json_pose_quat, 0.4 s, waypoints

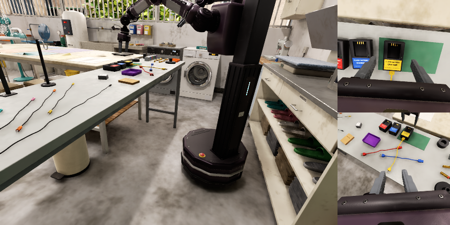R 380 187 1115, 12 66 -74, 98 -18 0, 36. L 569 565 916, 10 10 -99, 71 -71 0, 78. Camera -799 895 1051, 79 -44 -43, -46 -88 6
{"right": {"position": [0.380, 0.187, 1.115], "rotation": [0.231, -0.716, -0.597, -0.279], "gripper": 0.036}, "left": {"position": [0.569, 0.565, 0.916], "rotation": [0.027, -0.921, -0.382, -0.064], "gripper": 0.078}}

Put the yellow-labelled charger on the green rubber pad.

{"done": true}
